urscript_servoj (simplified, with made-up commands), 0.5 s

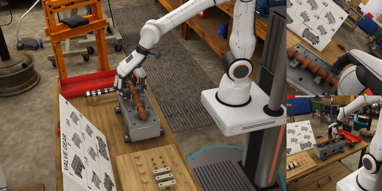R joints 11 -5 124 2 37 -29, 540 -51 139, -11 0 -99, 99 1 -11, 56, tips 21 29 176, 34 106 177, 9 106 178, -14 57 90, -31 56 81. Torso joints 472. Base. Camera 758 1172 958, -17 -81 -56, -97 24 -5
servoj([0.1927, -0.0938, 2.1703, 0.0321, 0.6391, -0.5060])
rq_move(150)
set_thumb([0.021, 0.029, 0.176])
set_index([0.034, 0.106, 0.177])
set_middle([0.009, 0.106, 0.178])
set_ring([-0.014, 0.057, 0.090])
set_little([-0.031, 0.056, 0.081])
set_torso([0.472])
set_base([0.000, 0.000, 0.0000])

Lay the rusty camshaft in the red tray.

servoj([0.2501, -0.1401, 2.2726, 0.3022, 0.4889, -0.7531])
rq_move(153)
set_thumb([0.021, 0.028, 0.176])
set_index([0.034, 0.104, 0.178])
set_middle([0.009, 0.104, 0.178])
set_ring([-0.014, 0.057, 0.094])
set_little([-0.030, 0.056, 0.084])
set_base([0.000, 0.000, -0.0001])
